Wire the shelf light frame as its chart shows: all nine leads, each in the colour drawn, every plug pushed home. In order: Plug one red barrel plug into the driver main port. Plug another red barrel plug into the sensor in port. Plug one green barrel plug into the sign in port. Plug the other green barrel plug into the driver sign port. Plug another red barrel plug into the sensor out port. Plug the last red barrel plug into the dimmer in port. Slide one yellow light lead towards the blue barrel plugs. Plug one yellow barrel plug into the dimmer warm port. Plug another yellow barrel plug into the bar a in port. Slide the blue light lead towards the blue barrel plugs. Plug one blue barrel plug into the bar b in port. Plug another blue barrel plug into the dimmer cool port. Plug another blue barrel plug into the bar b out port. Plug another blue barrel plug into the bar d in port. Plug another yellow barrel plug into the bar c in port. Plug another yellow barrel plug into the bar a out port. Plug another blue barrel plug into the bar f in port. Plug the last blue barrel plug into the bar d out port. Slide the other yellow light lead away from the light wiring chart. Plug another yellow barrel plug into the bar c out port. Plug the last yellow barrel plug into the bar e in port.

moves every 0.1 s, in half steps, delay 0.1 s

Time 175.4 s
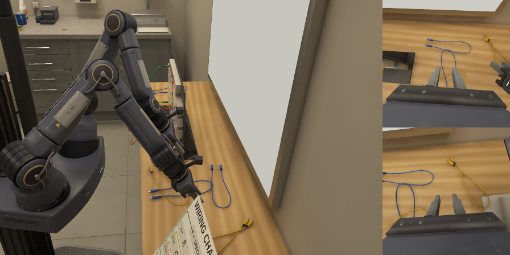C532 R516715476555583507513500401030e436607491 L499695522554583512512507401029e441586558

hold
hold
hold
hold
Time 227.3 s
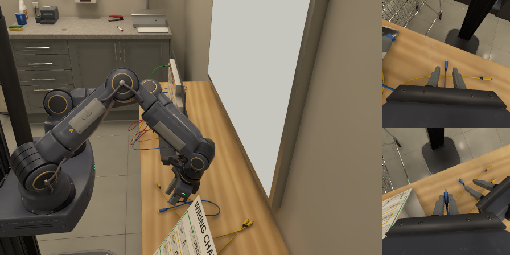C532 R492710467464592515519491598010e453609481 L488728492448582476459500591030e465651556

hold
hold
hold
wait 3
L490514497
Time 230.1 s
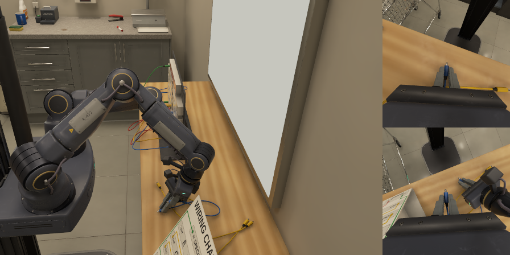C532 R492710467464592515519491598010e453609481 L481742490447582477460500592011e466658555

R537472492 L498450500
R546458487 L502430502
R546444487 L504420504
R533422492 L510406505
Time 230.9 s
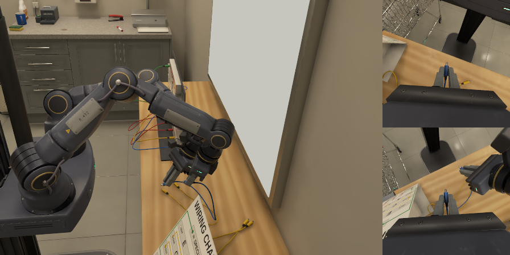C532 R504684465464591520531491595010e454606474 L486707492448582477460500591011e463642560

R499472512506560515500 L514370516500506500500
R499486512508560515500 L494388534500526498500
R499486512511562513500 L470404551498548496500
R501486512511564509500 L453432563496560496500
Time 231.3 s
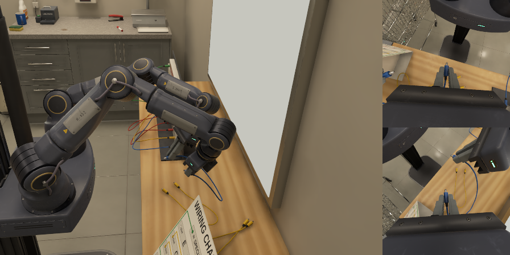C532 R504678468468586540570493571010e453603470 L487682497446583483472501596011e460630559

R498486514511562509500e486482496 L447456565496564496500
R500486514513562507500e480480500 L452468567498568496500
R500488516515562506500 L459472562498568498500e480468514
R500488518515562506500 L469478559498566500500e475456503
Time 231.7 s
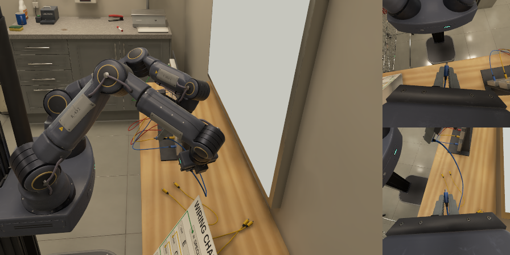C532 R505675470485579559594493532010e449599469 L477672511447585507518503598010e456622564

R499490524516562504500 L478482556500566500500e470446497
R500496532516560502500 L486486555502566500500e471450493
R499502542514554502500 L492488553502568500500e472458497
R499508544510536501500 L499492548502566500500e470458495
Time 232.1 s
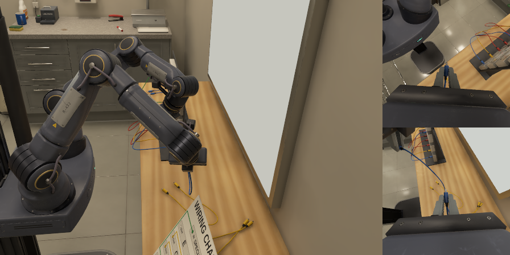C532 R505674476513571569599495487010e441592470 L473669523456584531562503578010e450611564

R500510540506520501500 L503494547502566500500e461450492
R499508524 L507496547504566498500e455444489
L509496547504566498500e449444490
L511496545504566498500e449452502
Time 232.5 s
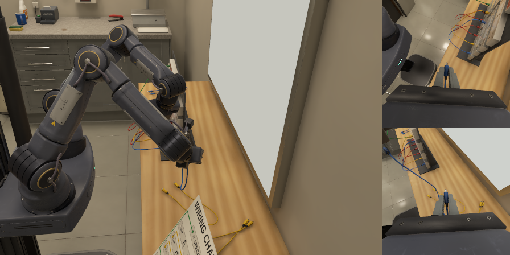C532 R506676483521569569596497473010e436591474 L474668533477584550592502540010e442601563

L511496543502566498500e454466519
L511496543502562498500
L510498541502558498500
L507498529502544498500
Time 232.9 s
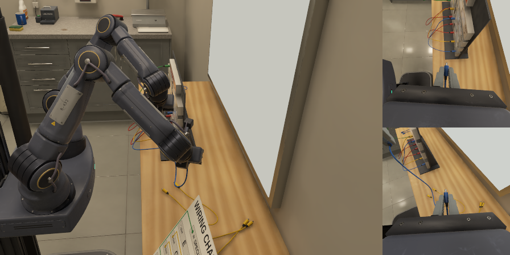C532 R506676483521569569596497474010e436591474 L477667542503582557600501494010e431593566

L504498519502528498500
L501498508500514498500
hold
hold
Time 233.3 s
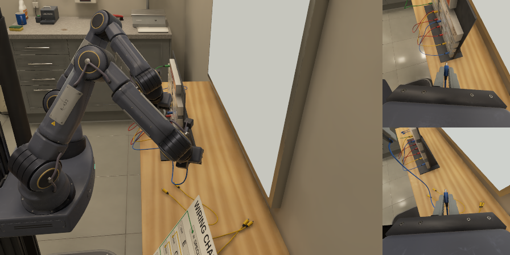C532 R506676483521569569596497474010e437591474 L478667546515582556597500475010e425590571

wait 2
B500502500
B498507500
B497514500
B495522500
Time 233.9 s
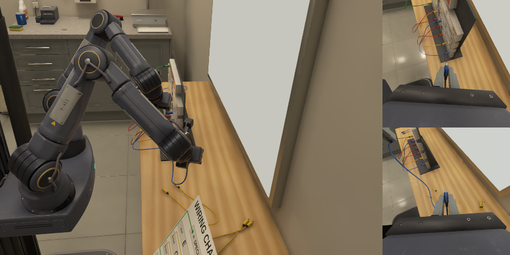C532 R505676484521569569596497474010e436591475 L478667547515582556597500475010e424590572

B493530500
B491538500
B490544500
B489549501
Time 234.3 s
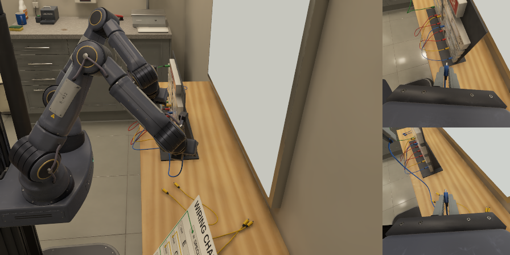C532 R501676496521569569596497474010e432591487 L473667559515582556597500475010e420590584

B488554501
B487559500
B485565500
B484568500
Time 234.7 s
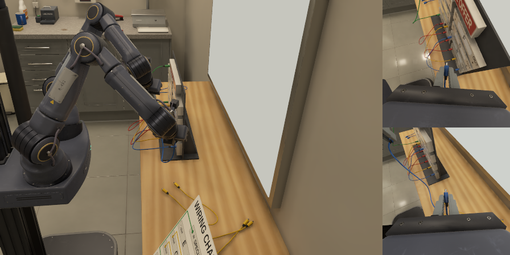C532 R493676518521569569596497474010e424591509 L466667581515582556597500475010e412590606

L496500504 B484568501
B484569501
B484571500
B484571500
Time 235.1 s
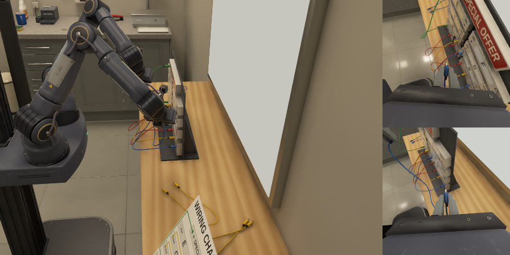C532 R483676547521569569597497474010e414591537 L455667609515582556597500475010e402590634

B484571501
B485566501
B486563500
B487559500
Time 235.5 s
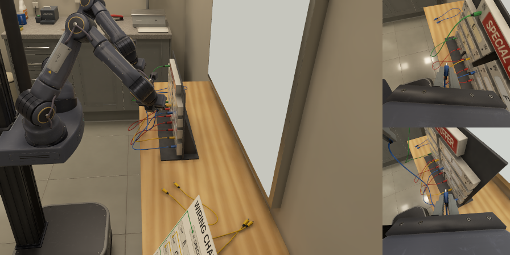C532 R472676576521569569597497474010e403591566 L444667639515582556597499475010e391590664

B487557500
B488550500
B490544500
B492538501
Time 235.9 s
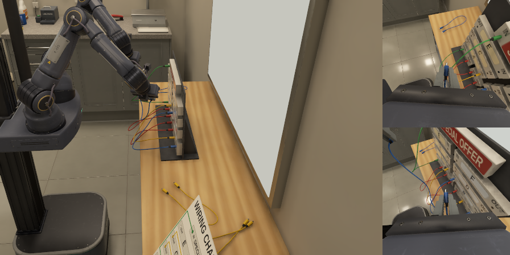C532 R464676599521569569597497474010e395591589 L436668662515582555597499475010e383590686

B493530501
B494524500
R496498498 B496515500
B499508500
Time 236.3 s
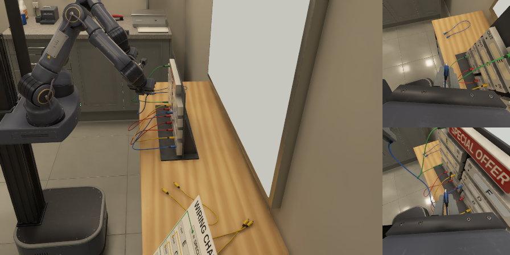C532 R459676613521569569597497474010e390591602 L431668675515582556597499475010e378590700

hold
hold
hold
hold
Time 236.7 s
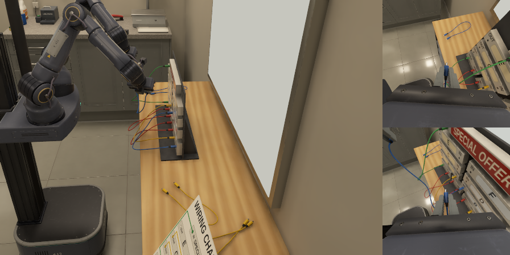C532 R459676614521569569597497474010e390591604 L431668677514582556597500475010e378590702

hold
hold
hold
hold
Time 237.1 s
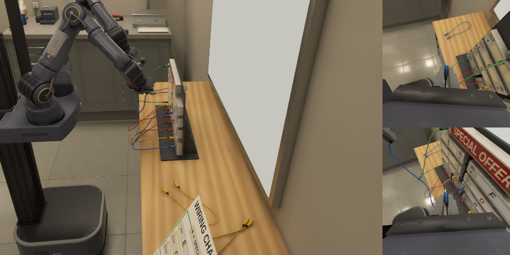C532 R459676614521569569597497474010e390591604 L431667677515582556597499475010e378590702

hold
hold
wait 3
R501508488498510500500 L508506485500512500500
R505518476496524502500 L520514466500524500500
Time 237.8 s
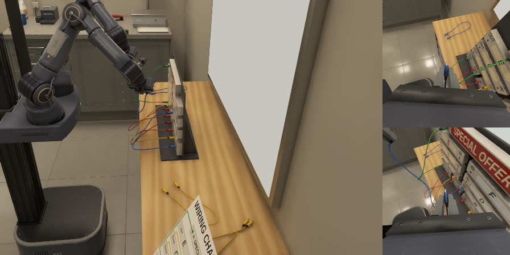C532 R459676614521569569596497474010e390591604 L431668677515582556597499475010e378590701

R509532461496540504500 L535526442500540500500
R512542449493550505500 L547534425500552500500
R515548439493556507500e505514527 L552538417500560500500
R515548437493560507500e508520531 L554538414500562498500
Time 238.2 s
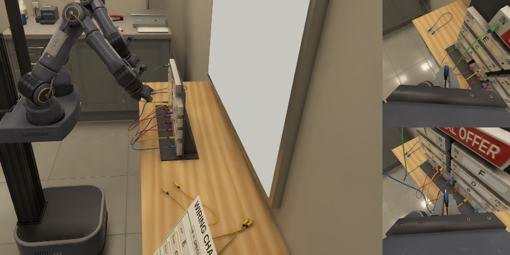C532 R461684605538573557584498446010e389591606 L439674664531582549584500446010e384593698

R515550437493562507500e510524531 L556540412498564498500
R515550437493560507500e514528532 L555540412498564500500
R515550437495560509500e518534532 L557540412500564500500
R515550439497560510500 L556538416500562498500
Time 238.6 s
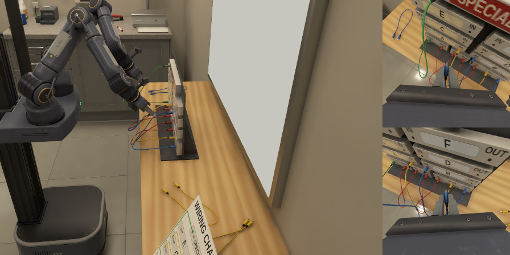C532 R465695592554578532552499415010e391596613 L452683645549582529551500414010e393600693

R523552442497556510500 L557540424498556498500
R534554452497550508500 L559540438498546500500
R548550471500534504500e545552511 L565540463498530500500
R555542490500516502500e544550505 L566538485500516500500
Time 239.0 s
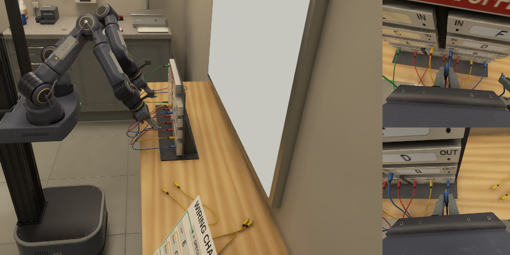C532 R472707580557582509516500401010e398604617 L465692630557582510516500401010e402609690

R548528500e534538498 L554528500
R534514502 L538516504500502498500
R526506503 L528506505
R522502505 L524502505
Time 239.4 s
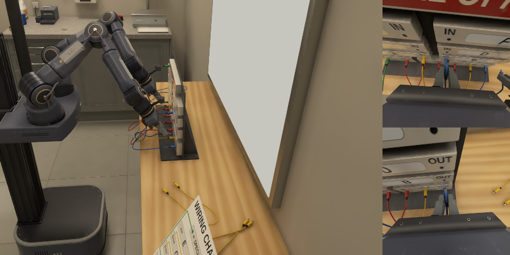C532 R481712580557582507512500401010e405612617 L475697630557582507512500401010e407616688

R512500501 L514500504
hold
hold
hold
